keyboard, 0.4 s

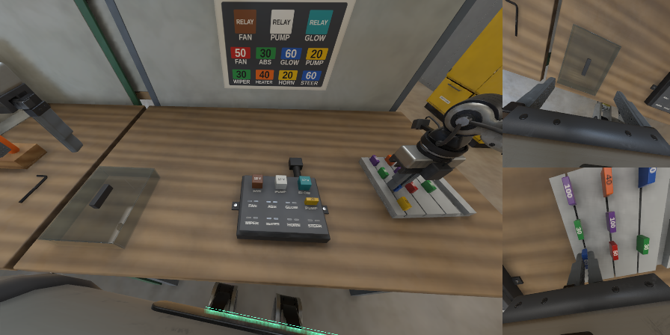R 389 371 257, 0 100 0, 100 0 3, 8. L -370 195 214, 0 100 0, 99 0 10, 110. Base. Head 9 50. Camera 419, 0 76 65, 100 0 0

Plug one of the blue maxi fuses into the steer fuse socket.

R> a30 r50 s12 q9 x8
